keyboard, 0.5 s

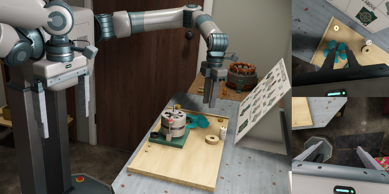R -192 372 702, 0 100 0, -54 0 -84, 128. L 286 521 1194, -1 100 0, 36 1 -93, 37. Base. Camera 635, 1 39 92, 100 -4 0

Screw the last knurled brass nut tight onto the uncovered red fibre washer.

L> d52 f53 w26 q33
